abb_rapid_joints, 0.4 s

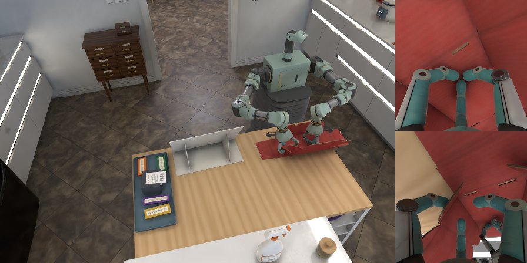R joints 89 43 -76 86 -122 105 69, 593 -229 53, 19 23 -96, -53 84 9, 50, tips 0 -33 133, 29 17 134, -28 17 134. L joints 95 6 -94 79 -126 101 38, 563 -35 4, 19 -2 -98, 98 -7 19, 11, tips 0 13 132, 12 -7 133, -12 -7 133. Torso joints 246. Base. Camera 1558 -893 1370, -69 9 -72, 21 97 -8
T_ROB_R: MoveAbsJ [89.3,42.8,-75.7,85.9,-122.5,104.7,68.6], vmax, fine, tool0;
T_ROB_R: g_MoveTo 50.0;
T_ROB_R: Set_thumb [0.0,-33.0,133.5];
T_ROB_R: Set_index [28.9,16.8,133.6];
T_ROB_R: Set_middle [-28.0,16.6,133.6];
T_ROB_L: MoveAbsJ [95.5,6.3,-93.8,79.3,-125.6,100.6,38.3], vmax, fine, tool0;
T_ROB_L: g_MoveTo 10.7;
T_ROB_L: Set_thumb [0.0,13.0,132.5];
T_ROB_L: Set_index [11.6,-7.0,132.8];
T_ROB_L: Set_middle [-11.9,-6.6,132.9];
Set_torso [245.7];
Set_base [0.0,0.0,0.0];

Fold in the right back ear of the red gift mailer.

T_ROB_R: MoveAbsJ [92.4,37.0,-80.0,83.0,-128.2,113.1,85.4], vmax, fine, tool0;
T_ROB_R: g_MoveTo 49.5;
T_ROB_R: Set_thumb [0.0,-31.9,133.2];
T_ROB_R: Set_index [29.0,16.9,133.5];
T_ROB_R: Set_middle [-28.7,17.1,133.8];
T_ROB_L: MoveAbsJ [94.1,6.6,-94.5,81.1,-127.9,98.9,40.9], vmax, fine, tool0;
T_ROB_L: g_MoveTo 27.4;
T_ROB_L: Set_thumb [0.0,12.7,132.5];
T_ROB_L: Set_index [22.6,-11.9,141.8];
T_ROB_L: Set_middle [-23.7,-11.7,139.9];
Set_base [-0.1,0.1,0.0];
